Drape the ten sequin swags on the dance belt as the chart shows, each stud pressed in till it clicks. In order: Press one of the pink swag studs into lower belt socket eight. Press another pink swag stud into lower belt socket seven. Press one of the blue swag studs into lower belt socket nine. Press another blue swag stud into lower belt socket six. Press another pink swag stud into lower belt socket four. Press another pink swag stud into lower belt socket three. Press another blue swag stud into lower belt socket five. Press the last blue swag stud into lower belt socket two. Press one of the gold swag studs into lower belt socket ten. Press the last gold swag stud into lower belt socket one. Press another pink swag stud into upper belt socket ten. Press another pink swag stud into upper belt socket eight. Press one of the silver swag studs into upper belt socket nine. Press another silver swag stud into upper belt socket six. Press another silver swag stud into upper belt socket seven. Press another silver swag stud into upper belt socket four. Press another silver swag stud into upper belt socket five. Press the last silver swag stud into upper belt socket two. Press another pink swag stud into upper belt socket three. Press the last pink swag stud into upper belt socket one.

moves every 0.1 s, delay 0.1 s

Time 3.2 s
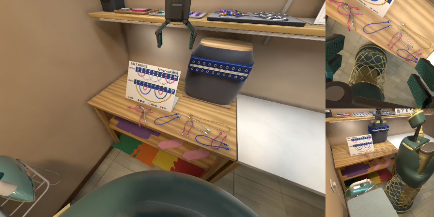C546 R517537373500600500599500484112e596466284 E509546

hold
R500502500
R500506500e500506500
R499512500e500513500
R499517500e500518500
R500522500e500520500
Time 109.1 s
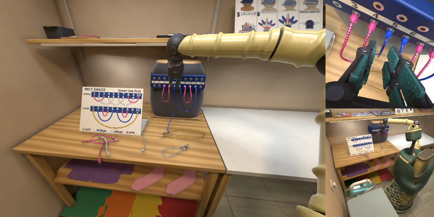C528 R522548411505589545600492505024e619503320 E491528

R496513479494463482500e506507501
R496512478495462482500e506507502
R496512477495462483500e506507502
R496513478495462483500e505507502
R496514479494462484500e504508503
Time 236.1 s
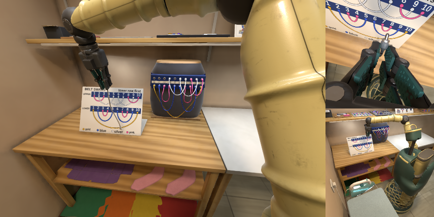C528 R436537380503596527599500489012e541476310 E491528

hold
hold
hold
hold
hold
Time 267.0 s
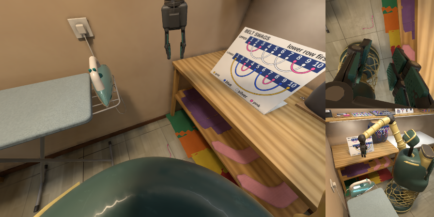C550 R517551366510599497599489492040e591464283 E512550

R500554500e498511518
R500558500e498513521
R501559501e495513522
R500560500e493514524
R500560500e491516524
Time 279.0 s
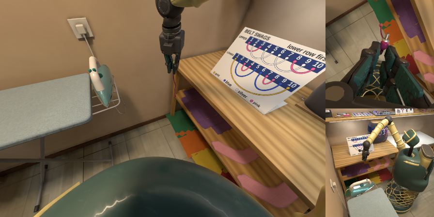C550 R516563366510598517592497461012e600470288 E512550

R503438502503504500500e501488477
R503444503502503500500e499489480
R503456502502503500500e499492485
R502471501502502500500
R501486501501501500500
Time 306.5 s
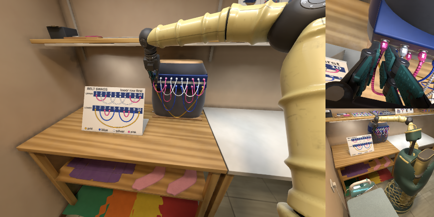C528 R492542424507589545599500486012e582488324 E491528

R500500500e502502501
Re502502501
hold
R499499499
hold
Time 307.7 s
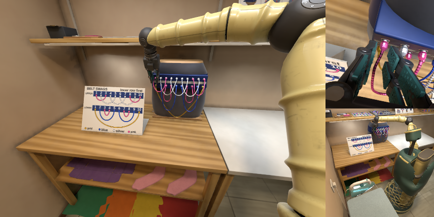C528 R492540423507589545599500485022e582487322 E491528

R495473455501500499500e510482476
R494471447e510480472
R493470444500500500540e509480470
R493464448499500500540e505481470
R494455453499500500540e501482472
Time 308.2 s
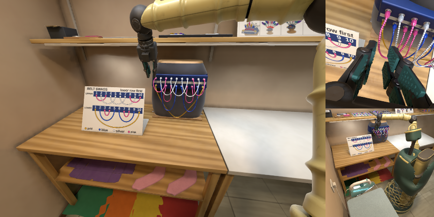C528 R489526399507588547599500486027e587478309 E491528

R494452459499500500522e499484474
R494454464e497486477
R496465473e496490483
R497478483e497494490
R499490493e498498496
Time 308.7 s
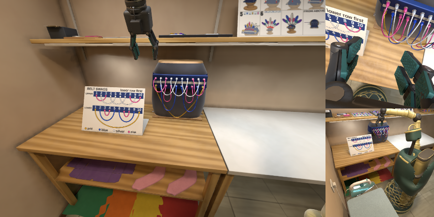C528 R486503378507588547599500486070e587470296 E491528

R499497499e498499499
Re499500500
hold
hold
hold
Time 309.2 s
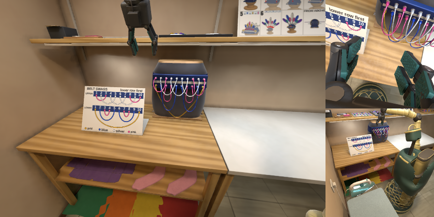C528 R486500376507588546599500486070e586469294 E491528

hold
hold
hold
hold
hold
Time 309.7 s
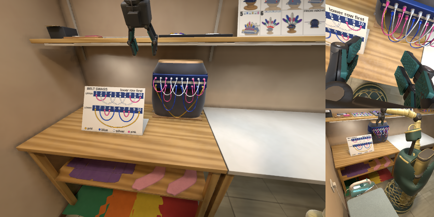C528 R486500376507588546599500486070e586469294 E491528

done
